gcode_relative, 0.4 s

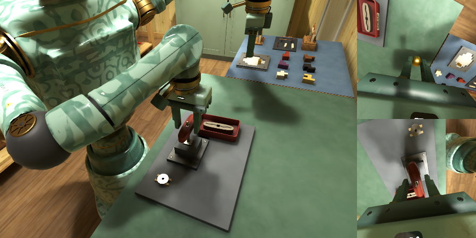R 471 -13 979, 0 0 -100, -97 -23 0, 42. L 481 325 1047, 1 0 -100, -35 94 0, 23. Base. Camera 715 -331 1368, -48 56 -67, 79 60 -6

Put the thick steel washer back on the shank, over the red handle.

T1 G91 G1 X0.6 Y0.1 Z13.4
T2 G91 G1 X0.0 Y0.0 Z0.0 A0.0 B0.0 C0.0 S0.0
